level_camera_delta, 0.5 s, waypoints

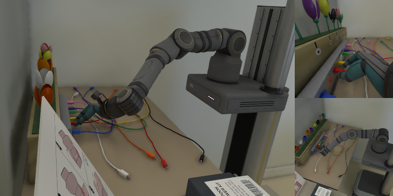R -196 376 782, -75 65 -16, -22 0 98, 3, tips 11 29 104, 13 51 106, 6 38 53. Base. Camera 413, 3 33 94, 100 -10 0

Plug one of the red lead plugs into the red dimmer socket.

R553465498500484500508t502494501i500505499m500499506 B500500500
